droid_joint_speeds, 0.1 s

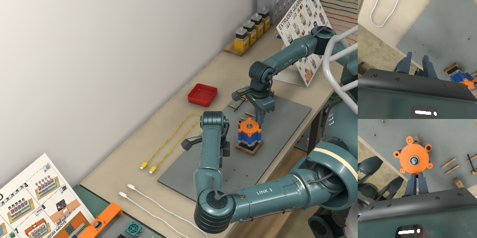R joints 94 19 -87 102 -85 93 -164, 405 -17 128, 0 0 -100, 92 -38 0, 7. L joints 116 65 -108 121 -78 89 -90, 376 266 144, 0 0 -100, 57 -82 0, 29. Torso joints 378. Base. Camera -209 940 1193, 54 -50 -68, -74 -66 -10

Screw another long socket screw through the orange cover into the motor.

[0.00, 0.00, -0.01, 0.00, 0.01, -0.01, 0.34, 1.00, 0.00, 0.00, 0.00, 0.00, 0.00, 0.00, 0.00, 0.74, 0.000, 0.000, 0.000, 0.00]
